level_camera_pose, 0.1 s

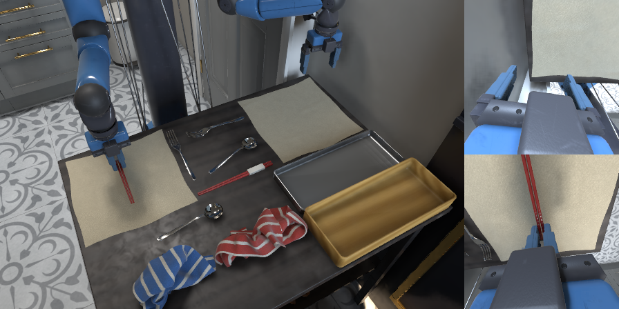R -312 744 611, 1 100 0, -90 1 -44, 12. L 274 691 973, 0 100 0, -95 0 -31, 94. Base. Camera 790, 0 76 65, 100 1 0
R422686403501600500410501456012 L568673493500600500405500469094 B500500500

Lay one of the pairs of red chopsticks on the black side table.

R422689402501600500410501457009 L569673493
